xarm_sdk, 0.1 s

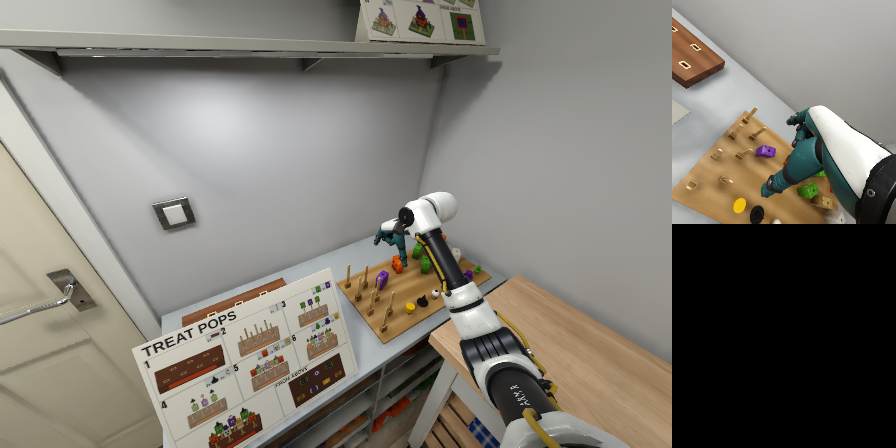R 543 -419 226, 0 0 -100, 98 20 0, 72, tips 15 -12 123, 15 105 124, 6 44 76, -10 40 70, -21 39 63. Base. Head -23 33. Camera 78 -41 709, 76 -33 -55, -40 -92 0
arm.set_servo_cartesian([542.9, -419.0, 225.6, 180.0, 0.0, 101.6])
arm.set_gripper_position(636)
arm.move_thumb(15.1, -12.3, 123.0)
arm.move_index(15.4, 105.5, 123.8)
arm.move_middle(5.9, 43.7, 76.3)
arm.move_ring(-9.7, 39.8, 70.1)
arm.move_little(-21.2, 38.8, 62.8)
base.move(0.0, 0.0, 0.0)
head.move(-23.4, 32.9)

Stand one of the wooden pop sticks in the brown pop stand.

arm.set_servo_cartesian([543.5, -416.2, 217.1, 180.0, 0.0, 101.1])
arm.set_gripper_position(507)
arm.move_thumb(15.1, -1.3, 124.0)
arm.move_index(15.4, 95.0, 124.8)
arm.move_middle(5.7, 43.3, 74.8)
arm.move_ring(-9.9, 40.1, 65.7)
arm.move_little(-21.1, 38.7, 59.8)
base.move(-0.2, 0.2, 0.0)
